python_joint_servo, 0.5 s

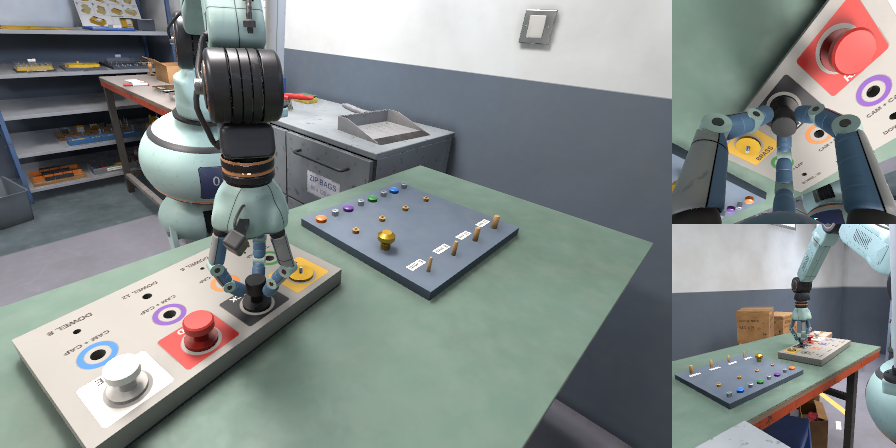R joints 15 42 86 2 44 137, 534 -151 68, 0 -1 -100, -90 -44 0, 26, tips 0 -21 146, 18 11 147, -18 11 147. Torso joints 282. Base. Camera 922 -316 383, -70 53 -47, 59 81 4
arm.servo_j([0.263, 0.740, 1.508, 0.040, 0.766, 2.400])
arm.gripper.move(0.026)
arm.move_thumb(0.000, -0.021, 0.146)
arm.move_index(0.018, 0.011, 0.147)
arm.move_middle(-0.018, 0.011, 0.147)
torso.move(0.282)
base.move(0.000, 0.000, 0.000)

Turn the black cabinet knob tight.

arm.servo_j([0.264, 0.738, 1.513, 0.045, 0.759, 1.554])
arm.gripper.move(0.034)
arm.move_thumb(0.000, -0.025, 0.147)
arm.move_index(0.021, 0.013, 0.147)
arm.move_middle(-0.022, 0.013, 0.147)
